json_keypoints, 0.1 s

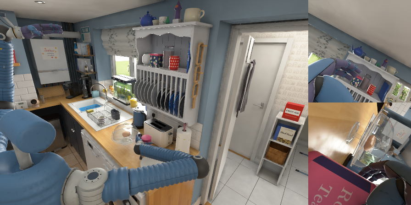R 711 -430 122, 77 -56 -30, 60 80 5, 114, tips 15 -23 140, 23 106 142, 6 106 142, -11 106 137. L 457 79 993, -14 -98 -11, -94 17 -31, 116, tips 15 27 139, 23 -111 142, 6 -111 142, -11 -111 137. Camera -446 -518 935, 93 2 -36, 3 -100 2
{"right": {"points": [617.9, -362.8, 157.6, 670.8, -483.5, 118.5, 750.8, -375.8, 124.8], "thumb": [15.4, -23.3, 140.0], "index": [23.1, 105.7, 142.3], "middle": [6.0, 106.3, 142.1], "ring": [-10.6, 106.5, 137.4]}, "left": {"points": [473.9, 196.7, 1006.9, 393.4, 90.1, 972.2, 520.9, 67.1, 1014.2], "thumb": [15.1, 26.8, 138.8], "index": [23.1, -110.9, 142.2], "middle": [6.0, -110.8, 142.1], "ring": [-10.6, -111.5, 137.5]}}

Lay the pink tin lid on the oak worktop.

{"right": {"points": [617.5, -364.0, 158.5, 670.4, -484.9, 119.4, 750.5, -376.9, 125.7], "thumb": [15.3, -23.1, 140.0], "index": [22.7, 106.0, 142.5], "middle": [6.0, 106.5, 142.1], "ring": [-10.5, 106.7, 137.4]}, "left": {"points": [473.9, 196.7, 1006.7, 393.4, 90.1, 972.1, 520.9, 67.1, 1014.2]}}
